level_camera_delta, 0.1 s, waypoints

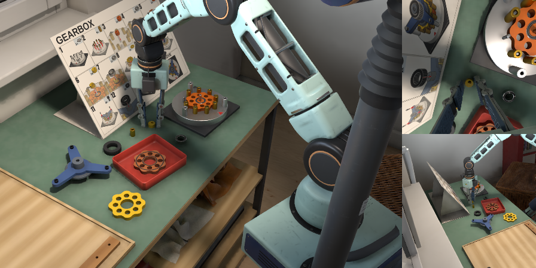R -109 879 1134, -1 100 0, 100 1 -2, 29. Base. Camera 903, 2 63 77, 100 -4 0

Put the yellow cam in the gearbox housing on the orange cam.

R500500500500500500471 B500500500
